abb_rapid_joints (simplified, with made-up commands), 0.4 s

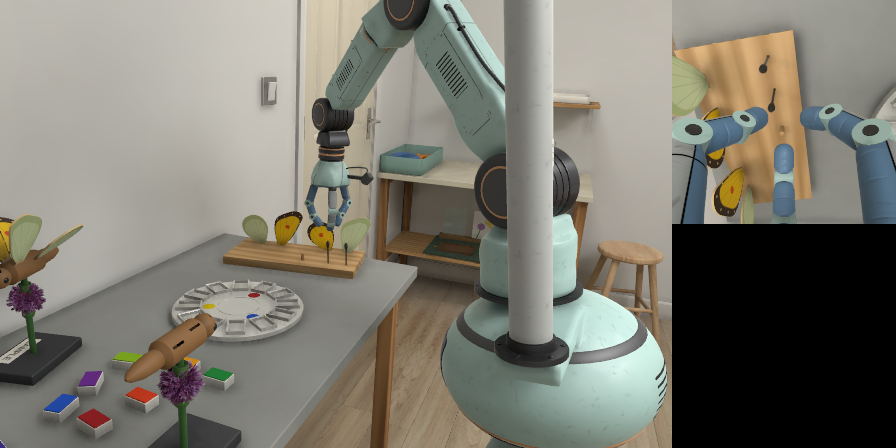R joints 24 28 101 5 44 -96, 448 -201 928, 0 1 -100, 36 93 1, 31, tips 0 -24 146, 21 12 146, -21 12 147. Torso joints 274. Base. Camera -196 882 1299, 48 -83 -29, -86 -51 4
MoveAbsJ [23.7,28.1,100.8,5.0,44.1,-95.7], v10, fine, tool0;
g_MoveTo 31.4;
Set_thumb [0.0,-23.5,146.3];
Set_index [20.6,11.8,146.3];
Set_middle [-20.6,11.9,146.6];
Set_torso [273.9];
Set_base [0.0,0.0,0.0];

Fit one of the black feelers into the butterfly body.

MoveAbsJ [24.6,30.8,99.4,4.9,42.3,-95.6], v60, fine, tool0;
g_MoveTo 31.2;
Set_thumb [0.0,-23.8,146.2];
Set_index [20.8,11.7,146.2];
Set_middle [-20.8,11.8,146.5];
